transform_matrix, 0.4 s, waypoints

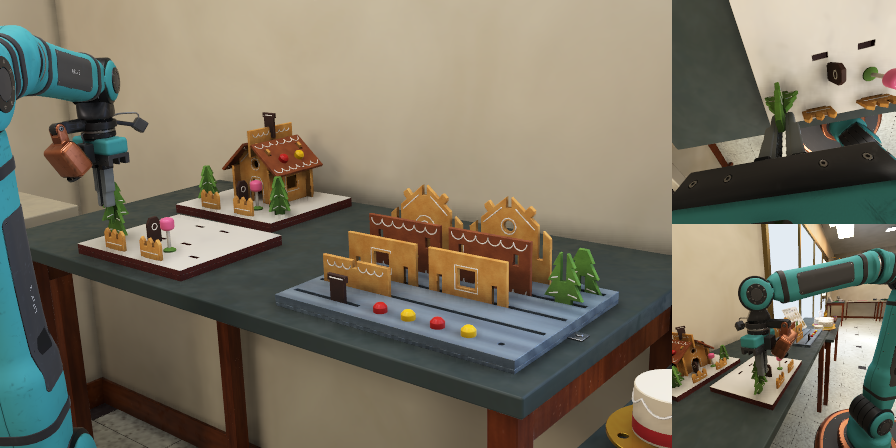R 337 369 95, 0 0 -100, 25 -97 0, 7. Camera -232 -1210 474, 55 79 -27, 81 -58 -4
matrix: 0.969 0.248 -0.001 0.337 0.248 -0.969 -0.003 0.369 -0.002 0.002 -1.000 0.095; gripper: 0.007

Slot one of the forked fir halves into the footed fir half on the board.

matrix: 0.969 0.248 -0.001 0.337 0.248 -0.969 -0.003 0.369 -0.002 0.003 -1.000 0.087; gripper: 0.008
